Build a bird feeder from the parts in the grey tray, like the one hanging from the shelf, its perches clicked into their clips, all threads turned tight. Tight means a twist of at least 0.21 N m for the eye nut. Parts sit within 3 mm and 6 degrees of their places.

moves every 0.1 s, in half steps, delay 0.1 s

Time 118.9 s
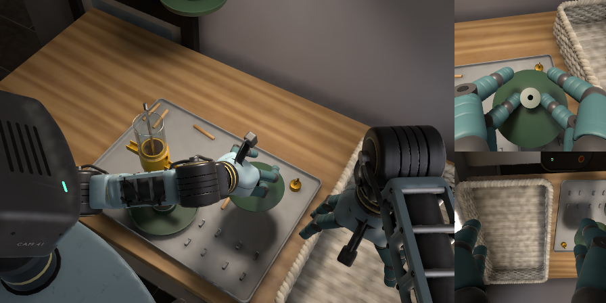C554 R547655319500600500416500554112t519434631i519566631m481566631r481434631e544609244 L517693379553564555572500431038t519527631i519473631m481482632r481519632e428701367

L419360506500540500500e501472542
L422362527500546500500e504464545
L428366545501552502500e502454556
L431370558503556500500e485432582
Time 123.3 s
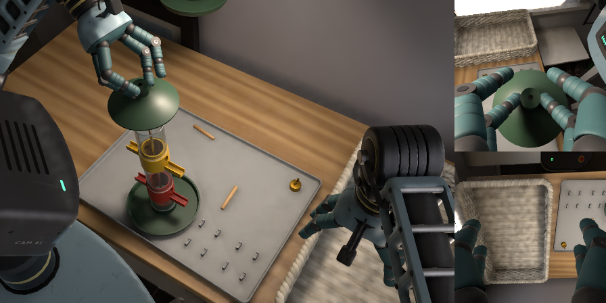C554 R547655320500600500416500553112t519434631i519566631m481566631r481434631e544609243 L467638383557564448432500426038t519527631i519473631m481482632r481519632e384658404

L499514498
L499512498
L499512498
L498512497
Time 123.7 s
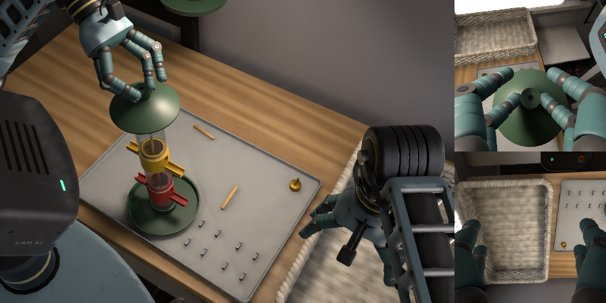C554 R547655320500600500416500554112t519434631i519566631m481566631r481434631e544609243 L467641383557564448432500426038t519527631i519473631m481482632r481519632e383659403

L498512497
L496512498
L497512500
L497512500
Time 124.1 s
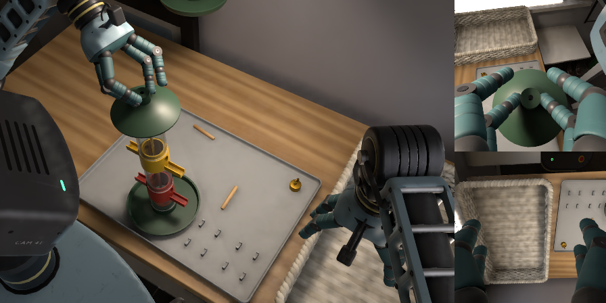C554 R547655320500600500416500554112t519434631i519566631m481566631r481434631e544609243 L467643383557564448432500426038t519527631i519473631m481482632r481519632e382661403

L499514498
L498514497
L496514498
L497512500
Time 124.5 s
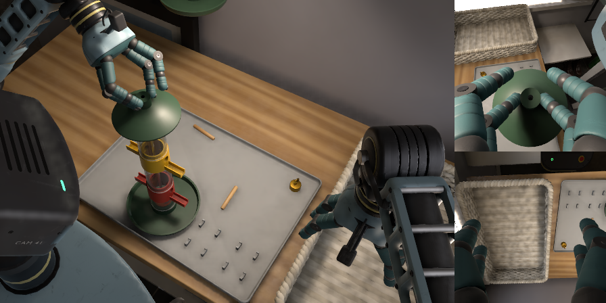C554 R547655320500600500416500554112t519434631i519566631m481566631r481434631e544609243 L467646383557564448432500426038t519527631i519473631m481482632r481519632e381662402

L497512500
L497510500
hold
hold
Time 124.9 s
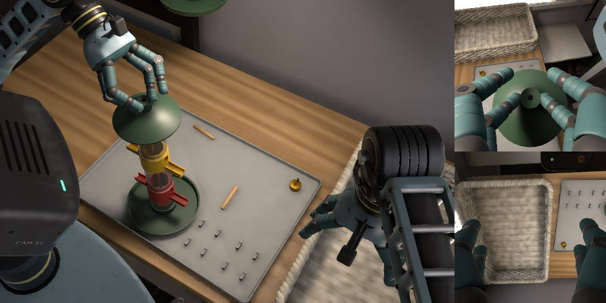C554 R547655320500600500416500554112t519434631i519566631m481566631r481434631e544609243 L467648383557564448432500426038t519527631i519473631m481482632r481519632e379663402

hold
L499500498
L498504497
L498508497
L496510498
L497512500
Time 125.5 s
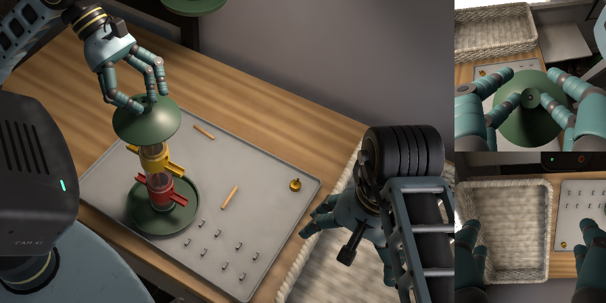C554 R547655320500600500416500553112t519434631i519566631m481566631r481434631e544609243 L467649383557564448432500426038t519527631i519473631m481482632r481519632e379663401

L497512500
L499510498
L498508497
L498506497
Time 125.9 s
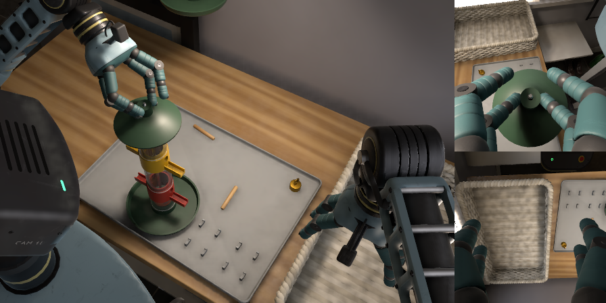C554 R547655320500600500416500554112t519434631i519566631m481566631r481434631e544609243 L467651383557564448432500426038t519527631i519473631m481482632r481519632e378664401

hold
L497502500
hold
hold
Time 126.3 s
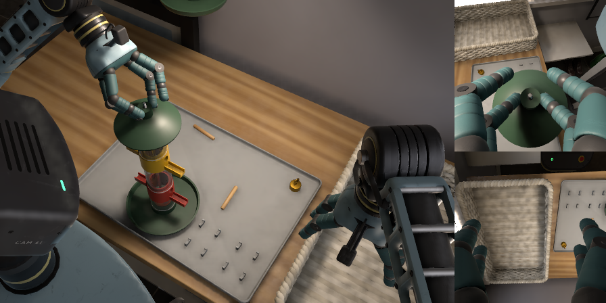C554 R547655320500600500416500554112t519434631i519566631m481566631r481434631e544609243 L467652383557564448432500426038t519527631i519473631m481482632r481519632e378665401

L499500498m500511496r500488496
Lm500504499r500495499
Lt500501500i500499500m500499500r500501500
Lt500499500i500501500m500499500r500502500
Li500502500m500499500
Lt500498500
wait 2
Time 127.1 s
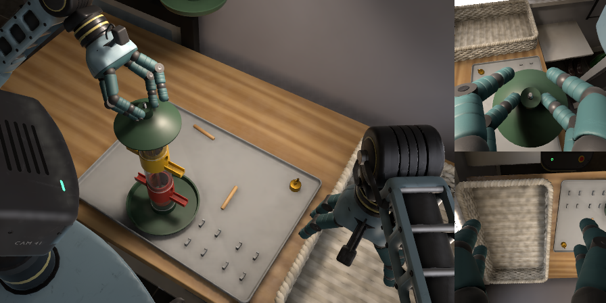C554 R547655320500600500416500554112t519434631i519566631m481566631r481434631e544609244 L467652383557564448432500426035t519526631i519474631m481480632r481521632e378665401

L476480518500498500500
L456466538500494500500
L439468562500482500500m500496500r500504500
L434492575501472502500m500494499r500505499e429482476
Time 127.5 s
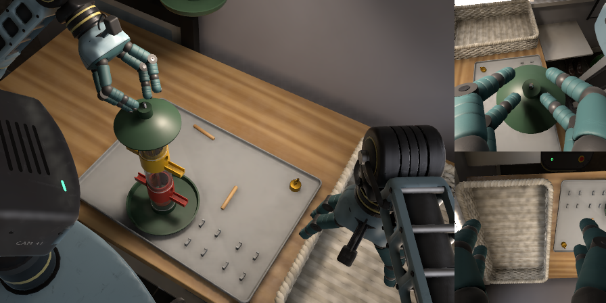C554 R547655320500600500416500553112t519434631i519566631m481566631r481434631e545609243 L463649387558564449434500425034t519526631i519475631m481480632r481521632e376664400

L430530586502462503500e403482458
L429562589502458503500
L428588587502460503500m500499500r500501500
L427602583502462503500
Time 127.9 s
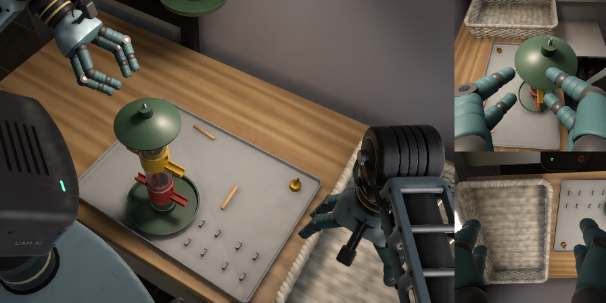C554 R547655320500600500416500553112t519434631i519566631m481566631r481434631e544610243 L452654402567564463452500412034t519526631i519475631m481474631r481526631e361661394

L431608580502466503500
L433610581501468502500
L440606583500468497500
L446598581501468494500
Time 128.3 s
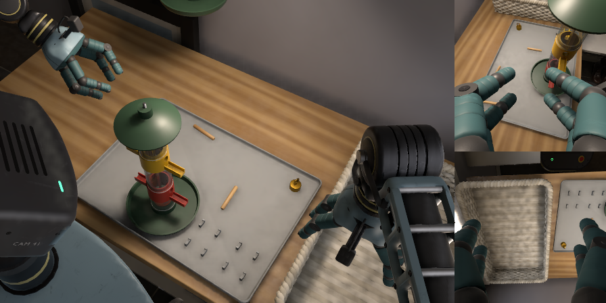C554 R547655320500600500416500553112t519434631i519566631m481566631r481434631e544609244 L440673417573565477470499405034t519526631i519475631m481474631r481526631e344650381

L458578570501470494500
L467558553501472494500
L480532530500480497500
L490514510
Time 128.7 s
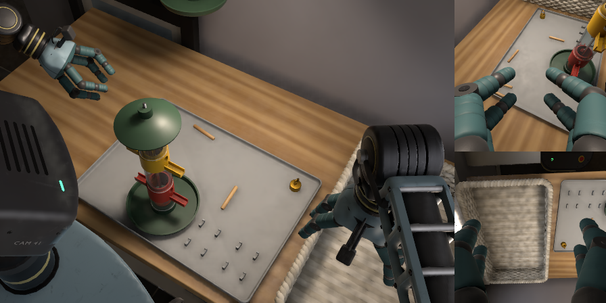C554 R547655320500600500416500554112t519434631i519566631m481566631r481434631e544609244 L433686429578562490487500401034t519525631i519475631m481474631r481526631e341641377

hold
hold
hold
hold
hold
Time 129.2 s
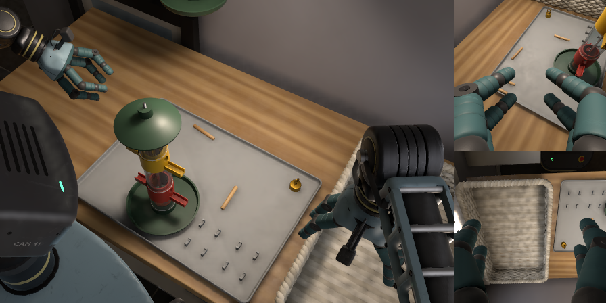C554 R547655320500600500416500553112t519434631i519566631m481566631r481434631e544609244 L432687430578562492490500400034t519526631i519475631m481474631r481526631e341640376

hold
L502498496
hold
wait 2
R499496508492518506500
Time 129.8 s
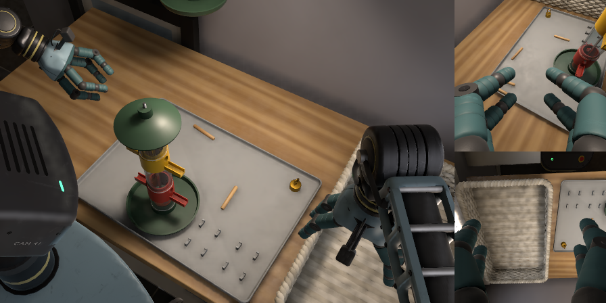C554 R547655320500600500416500554112t519434631i519566631m481566631r481434631e544609244 L433687430578562492490500400034t519526631i519475631m481474631r481526631e341640376

R500496523481536515500
R501510554469552529500
R500530583463560538500e515462645
R499552591464570545500e532498641
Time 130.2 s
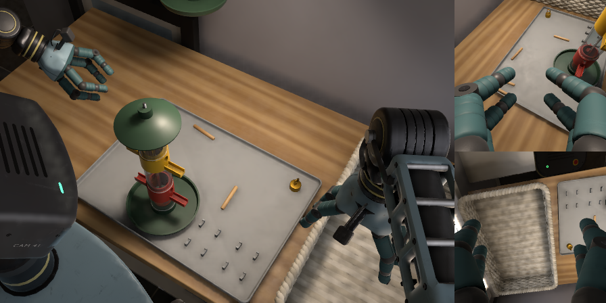C554 R547654323492599491426500567112t519434631i519566631m481566631r481434631e543603252 L433687430578562492490500400034t519526631i519475631m481474631r481526631e341640377

R496566581471582547500e540526608
R494572558480594546500e538538557
R490572540488602544500e534540512
R487572530496608541500e528536474
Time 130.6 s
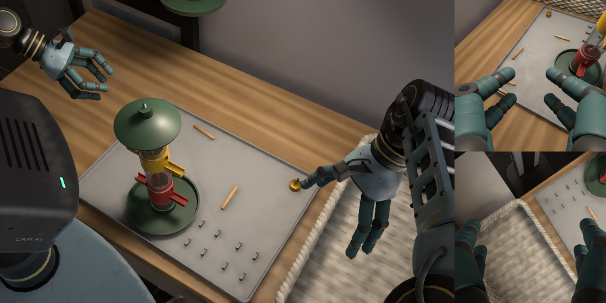C554 R545664338459590484464500593112t519434631i519566631m481566631r481434631e548604273 L433687431578562492490500400034t519526631i519475631m481474631r481526631e341639376

R486570531502610539500e521534449
R482564539508612537500e505514444
R476558548513612533500e486490452 L499500498
R472552556517612525500e475472467
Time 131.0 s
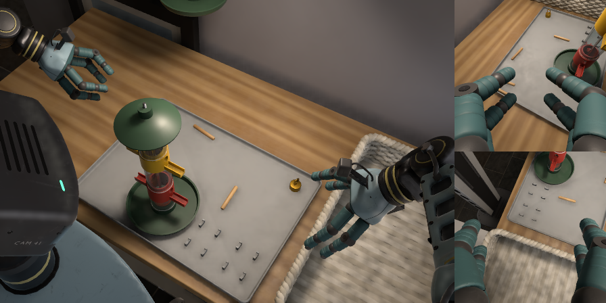C554 R542676345439577517526500596112t519434631i519566631m481566631r481434631e552609267 L433687430578562492490500401034t519526631i519475631m481474631r481526631e341639376

R470546563519610521500e475472477
R471538567521608517500e487486480
R474532562522604513500e511522472
R481524545520590510500e534562452
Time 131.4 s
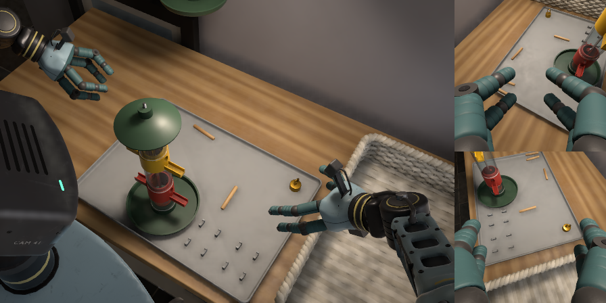C554 R537684357453564561579500561112t519434631i519566631m481566631r481434631e549605263 L433687430578562492490500401034t519526631i519475631m481474631r481526631e341639376

R486518521515570506500e548602438
R491510504510544503500e538590448
Re521558471
hold
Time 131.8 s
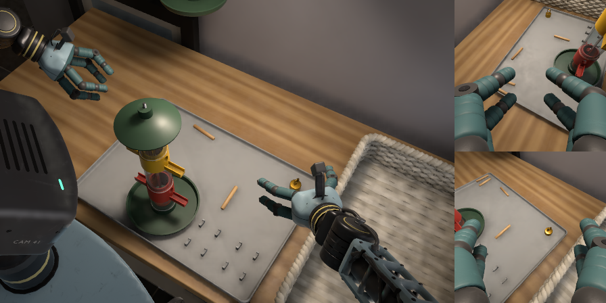C554 R535687364483556581598500520112t519434631i519566631m481566631r481434631e555617255 L433687430578562492490500401034t519526631i519475631m481474631r481526631e341639376

hold
hold
hold
hold
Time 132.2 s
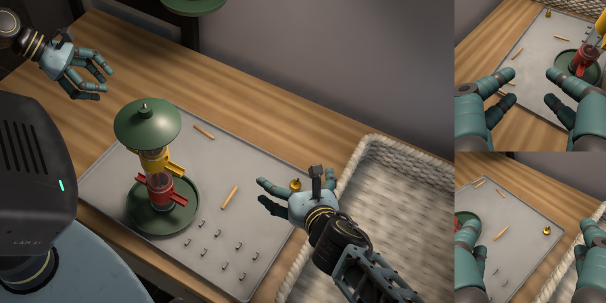C554 R535687364486555582598500517112t519434631i519566631m481566631r481434631e555620253 L433687430578562492490500401034t519526631i519475631m481474631r481526631e341640376

hold
R498498494
hold
hold
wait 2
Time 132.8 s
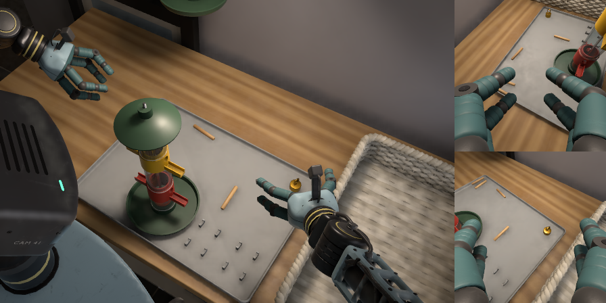C554 R535687364486555582598500518112t519434631i519566631m481566631r481434631e555620253 L433687430578562492490500401034t519526631i519475631m481474631r481526631e341639376

R502498499
R511492502504504499500
R529484508509510496500
R551474511514516492500e512560466
R571468514517522489500e513582458
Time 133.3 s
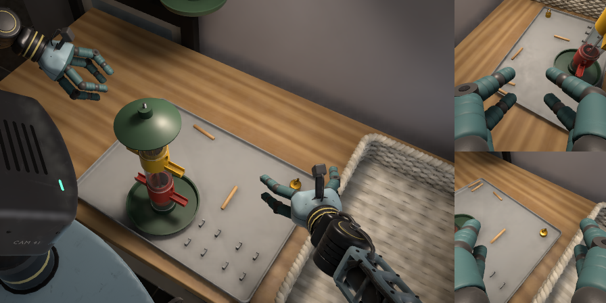C554 R538686365489552584599498514112t519434631i519566631m481566631r481434631e556622252 L433687430578562492490500401034t519526631i519475631m481474631r481526631e341639376

R584468509517526489500e511612452
R590478502514530492500e506636455
R585490496509528496500e497654460
R571504491503522500500e486668475
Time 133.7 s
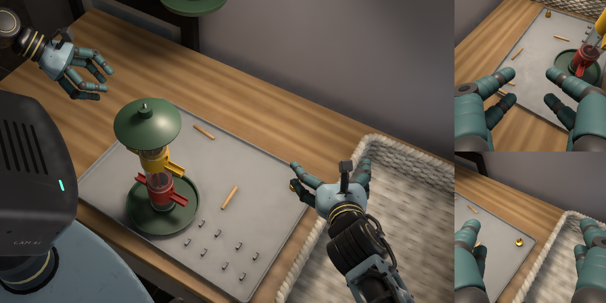C554 R552681367505545589600492499112t519434631i519566631m481566631r481434631e558638244 L433687430578562492490500401034t519526631i519475631m481474631r481526631e341639376

R548516491498512504500e476668491
R522526493494502509500e468660507
R500530497496494511500e463640521
R486526501496488511500e462618526
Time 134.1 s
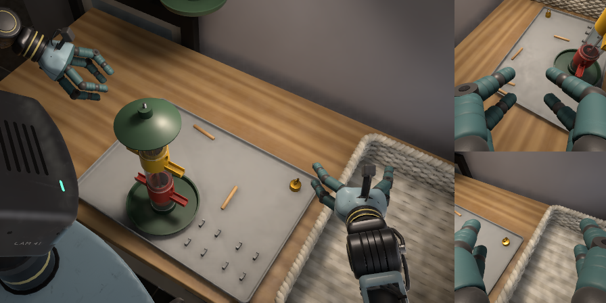C554 R561684366510546588600495492112t519434631i519566631m481566631r481434631e554666241 L433687430578562492490500401034t519526631i519475631m481474631r481526631e341639376

R480520503499486508500e466590528
R481510505499488506500e475560524
R487506502501492504500e487532515
hold
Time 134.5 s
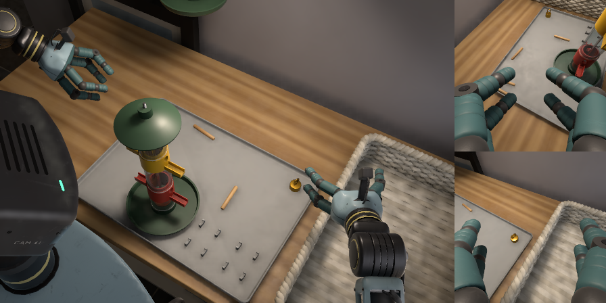C554 R558687367501547588600499500112t519434631i519566631m481566631r481434631e548683245 L433687430578562492490500401034t519526631i519475631m481474631r481526631e341639376

hold
hold
R492490506480504500500t500507500i500493500m500493500r500507500
R484486515460510500500t500512500i500488500m500488500r500512500
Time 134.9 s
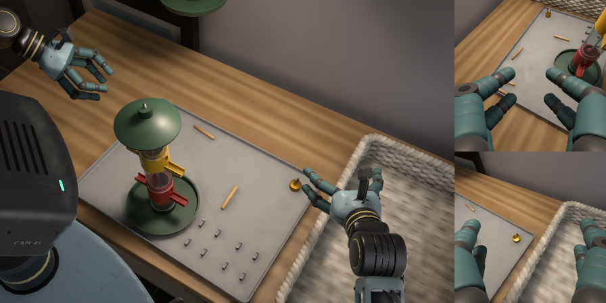C554 R557687367499547588600500501112t519434631i519566631m481566631r481434631e548684246 L433687430578562492490500401034t519526631i519475631m481474631r481526631e341639376

R471502532437518503500t500512500i500488500m500488500r500512500e554478627
R462530546424524505500t500511500i500489500m500489500r500511500
R454556558420530508500t500511500i500489500m500489500r500511500
R450574560422534509500t500511500i500489500m500489500r500511500
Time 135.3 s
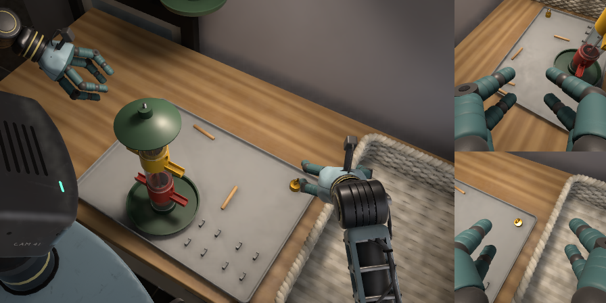C554 R552691373505576565599502489087t519449631i519552631m481552631r481448631e555682264 L433687430578562492490500400034t519526631i519475631m481474631r481526631e341640376

R451592558428536512500t500511500i500489500m500489500r500511500
R456602554435538514500t500511500i500489500m500489500r500511500
R460608550443540518500t500511500i500489500m500489500r500511500
R467608543452540519500t500512500i500489500m500489500r500511500
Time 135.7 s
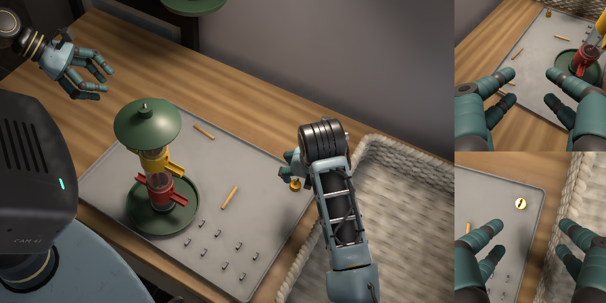C554 R545707383509596526595500467060t519463631i519540632m481539632r481461632e551683295 L433687430578562492490500400034t519526631i519475631m481474631r481526631e341639376

R477594533461534517500t500505500i500489500m500489500r500511500
R487572522471526515500t500505500i500495500m500495500r500505500
R496542511483516511500t500501499m500498499r500502499
Rt500507498i500492498m500492498r500508498
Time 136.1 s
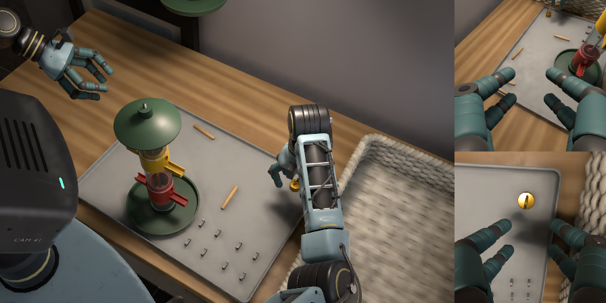C554 R541722389502600502586499450042t519471631i519530632m481530632r481470632e541683311 L433687430578562492490500400034t519526631i519475631m481474631r481526631e341639376

R500506497t500501499i500498499m500498499r500502499
Rt500505499i500491498m500491498r500509498
Rt500498501i500501501m500501501r500499501
Ri500501501
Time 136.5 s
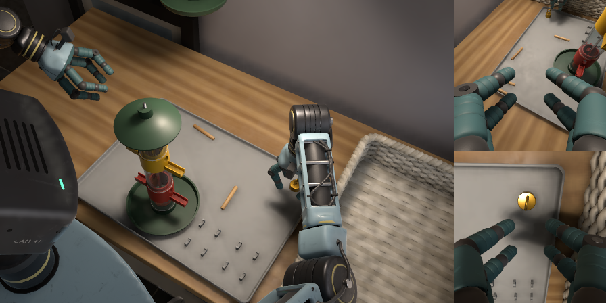C554 R541724389500600500585500448032t519476630i519524630m481524630r481476630e540683313 L433687430578562492490500400034t519526631i519475631m481474631r481526631e341639376

Rt500498501i500503501m500503501r500497501
R502504499
R503530508
R505560516
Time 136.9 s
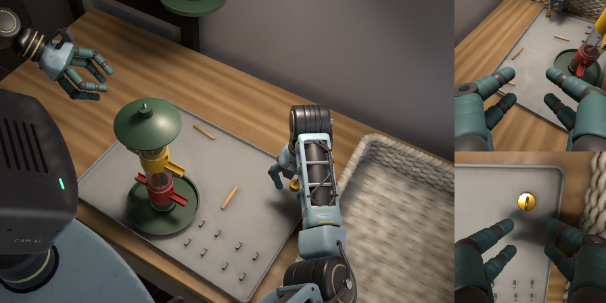C554 R541724389500600500585500448036t519474631i519526631m481526631r481474631e540683313 L433687430578562492490500400034t519526631i519475631m481474631r481526631e341639376

R505572519500498500500
R505564516
R503540510
R502518503502500499500
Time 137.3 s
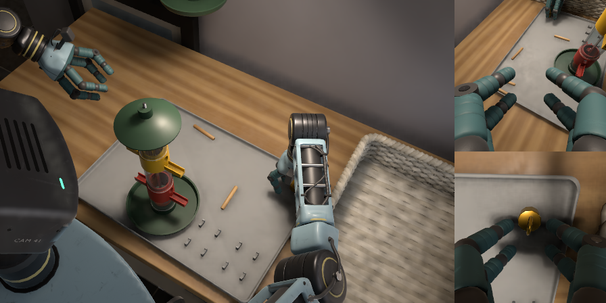C554 R542735393500600499586500449036t519474631i519526631m481526631r481474631e536684316 L433687430578562492490500400034t519526631i519475631m481474631r481526631e341639376

hold
hold
hold
Rt500505500i500495500m500495500r500505500
hold
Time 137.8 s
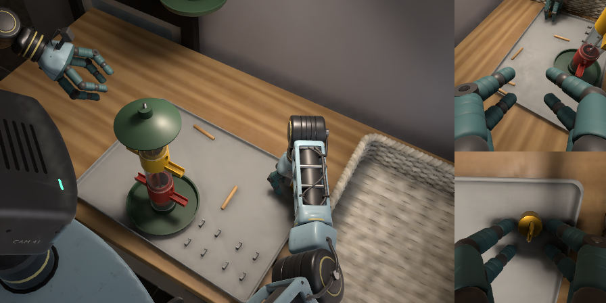C554 R542737393500600500586500449036t519474631i519526631m481526631r481474631e535684316 L433687430578562492490500401034t519526631i519475631m481474631r481526631e341639376

Rt500505500m500495500r500505500
Rt500505500i500494500m500495500r500505500
Rt500504500
Rt500501500i500496500m500499500r500501500
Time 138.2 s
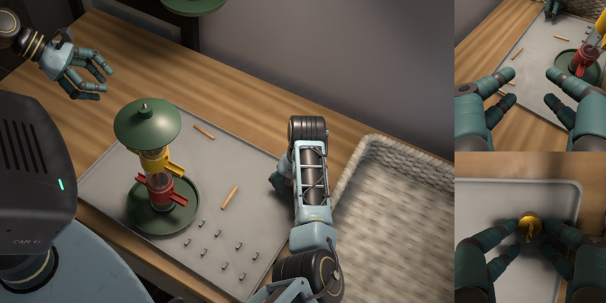C554 R542736393501600500586500449029t519479631i519524632m481521631r481479631e535684316 L433687430578562492490500401034t519526631i519475631m481474631r481526631e341639376

Rt500503499i500493498m500495499r500505499
Rt500508497i500485495m500488496r500512496
Rt500511497i500482494m500485495r500515495
Rt500509497
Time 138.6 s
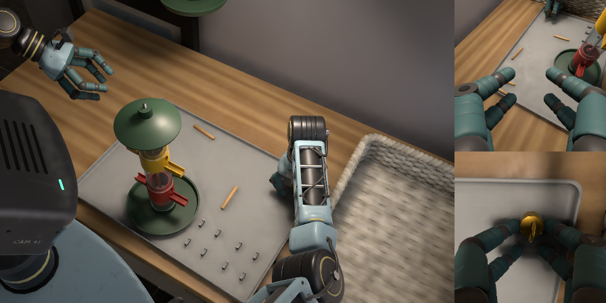C554 R542737393501600500586499449023t519482631i519522631m481516630r481484630e535684316 L433687430578562492490500401034t519526631i519475631m481474631r481526631e341639376

Rt500506498i500488497m500497499r500503499
R499500498t500504499i500490498m500503501r500497501
Rt500503499i500492498m500505502r500495502
Rt500499500i500498500m500510503r500490503
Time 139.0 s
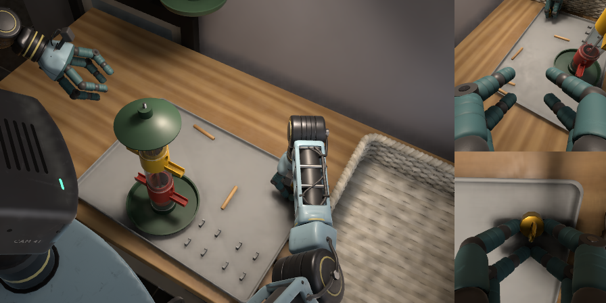C554 R542737393501600500586499449022t519483630i519521631m481508628r481492628e535684316 L433687430578562492490500401034t519526631i519475631m481474631r481526631e341639376

hold
Rt500501500i500497499m500505501r500495501
Rt500505499i500492498m500497499r500503499
Rt500508498i500487496m500491497r500509497
